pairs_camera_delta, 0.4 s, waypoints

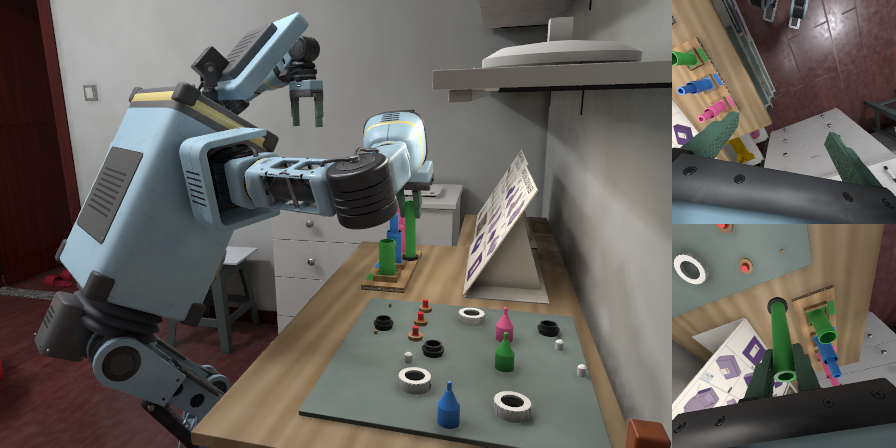R 168 -28 1161, 19 80 57, -91 -7 40, 23. L -86 -302 1532, 3 97 24, -60 -18 78, 110. Base. Camera 476, -3 -97 -24

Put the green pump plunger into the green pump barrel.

R: position x=-41 y=-47 z=+125 rotation rx=-0.2 ry=-21.4 rz=-5.0 grip=-23 | L: position x=+0 y=+0 z=+0 | base forward=+0 left=+0 turn_left=+0.0
